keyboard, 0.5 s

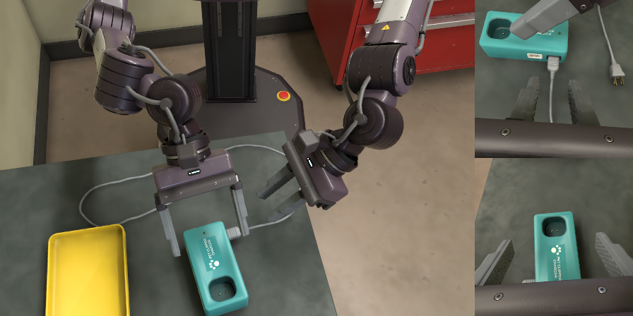R -42 675 314, 22 72 -66, -95 0 -31, 94. L 51 700 382, -67 71 -22, -31 0 95, 33. Camera 786, 0 83 56, 100 0 0

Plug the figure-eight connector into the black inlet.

esc
